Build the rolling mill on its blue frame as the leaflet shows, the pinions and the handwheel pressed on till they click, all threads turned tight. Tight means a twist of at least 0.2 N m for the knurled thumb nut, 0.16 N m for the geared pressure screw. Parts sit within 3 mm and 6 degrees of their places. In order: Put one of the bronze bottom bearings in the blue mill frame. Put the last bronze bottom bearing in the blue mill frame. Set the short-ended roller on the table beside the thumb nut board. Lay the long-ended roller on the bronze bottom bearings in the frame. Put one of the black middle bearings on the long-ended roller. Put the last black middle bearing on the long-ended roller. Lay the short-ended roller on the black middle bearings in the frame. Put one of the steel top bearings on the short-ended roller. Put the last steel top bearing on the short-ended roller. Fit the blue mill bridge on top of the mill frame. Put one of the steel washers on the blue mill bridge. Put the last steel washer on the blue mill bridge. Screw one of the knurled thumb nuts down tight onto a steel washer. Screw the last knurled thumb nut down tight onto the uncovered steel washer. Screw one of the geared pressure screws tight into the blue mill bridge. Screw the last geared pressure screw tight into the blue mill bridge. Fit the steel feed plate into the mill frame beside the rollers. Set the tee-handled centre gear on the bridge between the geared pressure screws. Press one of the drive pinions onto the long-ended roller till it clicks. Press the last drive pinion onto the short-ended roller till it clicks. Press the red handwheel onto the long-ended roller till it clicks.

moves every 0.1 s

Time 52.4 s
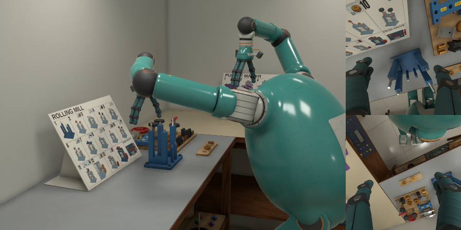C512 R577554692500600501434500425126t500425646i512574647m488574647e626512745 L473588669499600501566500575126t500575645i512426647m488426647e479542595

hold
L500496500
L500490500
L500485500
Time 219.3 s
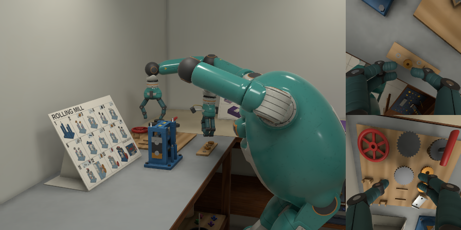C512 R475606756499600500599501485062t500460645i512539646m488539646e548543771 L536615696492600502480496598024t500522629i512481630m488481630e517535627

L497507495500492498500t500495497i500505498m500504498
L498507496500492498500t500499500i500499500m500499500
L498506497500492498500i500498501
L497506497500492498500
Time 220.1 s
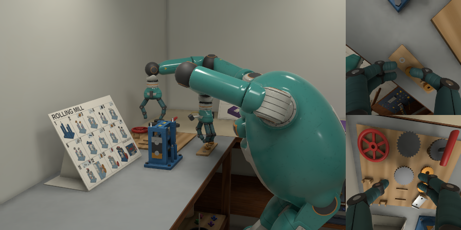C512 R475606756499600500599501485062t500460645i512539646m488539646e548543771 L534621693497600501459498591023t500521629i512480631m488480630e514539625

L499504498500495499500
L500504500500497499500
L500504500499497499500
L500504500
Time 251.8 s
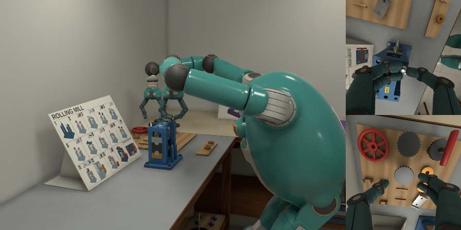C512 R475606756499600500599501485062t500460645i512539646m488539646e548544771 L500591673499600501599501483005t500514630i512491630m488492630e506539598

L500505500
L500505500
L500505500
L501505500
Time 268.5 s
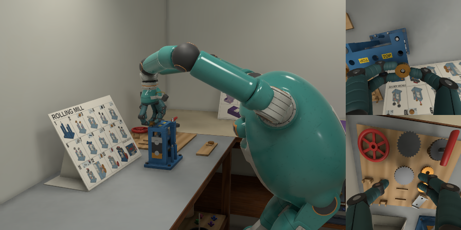C512 R475606756499600500599501485062t500460645i512539646m488539646e548543771 L478592653500600500437500422018t500518629i512481631m488485629e512520588

L501499499500558500500t500491496m500504499
L501499499500558500500t500492496i500509496e496508495
L500499499500558500500t500493496m500504498
L500500498500558500500t500494497i500508497m500503499
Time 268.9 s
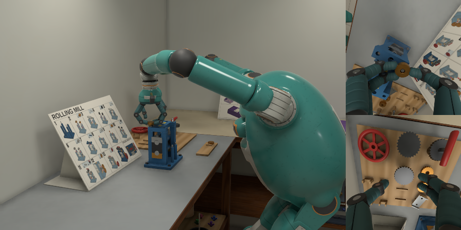C512 R475606756499600500599501485062t500460645i512539646m488539646e548543771 L478592654500600500400500499018t500518629i512481631m488485630e510525586

L500500498501557500500
L499499497501557500500t500495497m500502499
L499500497500558501500i500507497e497507497
L498500497500558501500
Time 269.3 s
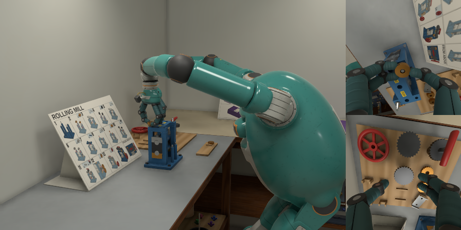C512 R475606756499600500599501485062t500460645i512539646m488539646e548543771 L479592654500600500435500576019t500519629i512481631m488485630e508530585

L498499497500557500500t500495498
L497499498500557500500
L497500498501557500500
L496499498501558500500e498507496
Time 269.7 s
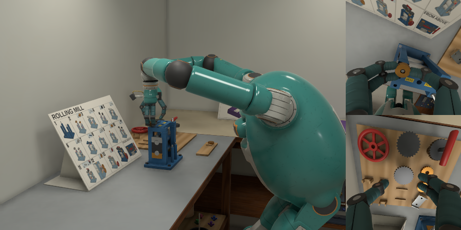C512 R475606756499600500599501485062t500460645i512539646m488539646e548543771 L479592653500600500516500599019t500519630i512482631m488485630e506534584

L496499499501558501500e498505499
L496500499500558501500e498507498
L497500500500557500500e498508499
L497500500500557500500
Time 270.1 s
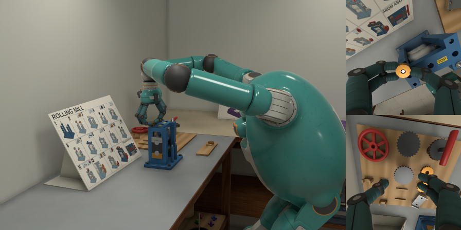C512 R475606756499600500599501485062t500460645i512539646m488539646e548543771 L479592653500600500586500552019t500520630i512483631m488485630e506537583

L497500501501558500500
L497499501501557500500
L497499501500558500500
L498500501500558500500t500497498i500502499m500501500e499503502
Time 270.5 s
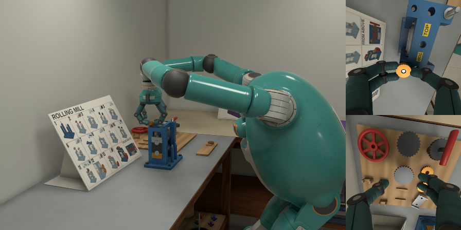C512 R475606756499600500599501485062t500460645i512539646m488539646e548543771 L478592653500600500594500467019t500520630i512483630m488485630e504541583

L499500501500557500500t500499500i500499500m500499500
L499499501500545500500t500501500i500498500m500498500
L499499501500522500500t500503500i500497500m500497500
L499500501500493500500t500504500i500497500m500496500
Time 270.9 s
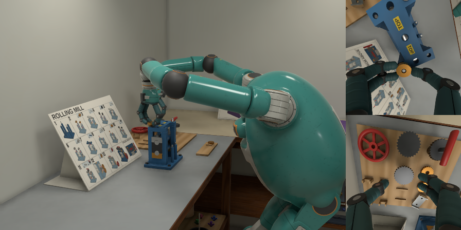C512 R475606756499600500599501485062t500460645i512539646m488539646e548544771 L478592653500600500568500426024t500523631i512481631m488483630e504542583

L500500501500464500500t500503499i500497500
L500500500500447500500
L500500499500442500500
L500500500499441500500t500499500m500498500e502491500
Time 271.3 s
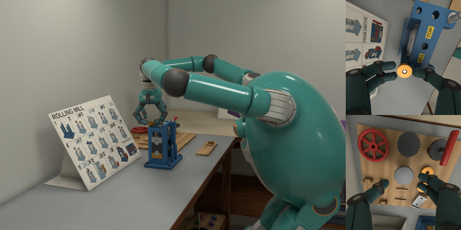C512 R475606756499600500599501485062t500460645i512539646m488539646e548544771 L478592653500600501600500495029t500525630i512478631m488481630e504541583

L500500500499441500500m500498500
L500500500500442500500t500498500
L500501500500442500500
L500500500500442500500e503490501
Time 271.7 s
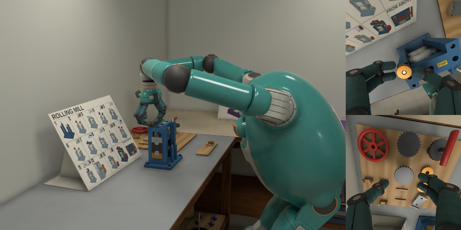C512 R475606756499600500599501485062t500460645i512539646m488539646e548543771 L478592653500600500567500574028t500524630i512478631m488479630e505537583

L500500500500441500500
L500499500500441500500
L500500500500442500500
L500500500500442500500
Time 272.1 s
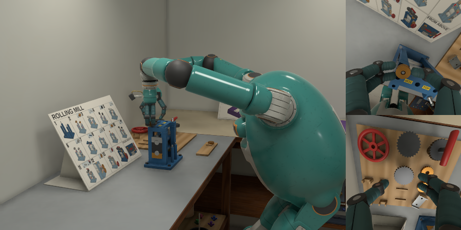C512 R475606756499600500599501485062t500460645i512539646m488539646e548543771 L478592653499600501485499599028t500523630i512478631m488479630e507533583

L500500500499441500500e504490502
L500500500499441500500
L500500500500442500500
L500500500500442500500e505489501
